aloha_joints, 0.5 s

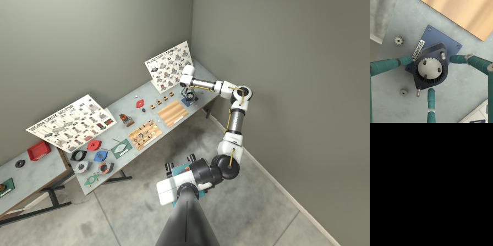R joints 99 43 -104 92 89 -82 29, 663 -273 75, 3 -8 -100, 94 34 0, 80, tips 0 -47 199, 40 23 199, -40 23 199. Torso joints 313. Base. Camera 88 -27 1012, 34 -12 -93, -33 -94 0
[1.735, 0.750, -1.811, 1.608, 1.550, -1.435, 0.507, 0.46, 0.000, -0.047, 0.199, 0.040, 0.023, 0.199, -0.040, 0.023, 0.199, 0.313, 0.000, 0.000, 0.000]

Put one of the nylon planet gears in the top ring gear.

[1.805, 0.823, -1.793, 1.713, 1.598, -1.497, 0.573, 0.35, 0.000, -0.036, 0.199, 0.032, 0.019, 0.199, -0.032, 0.019, 0.199, 0.313, 0.000, 0.000, 0.000]
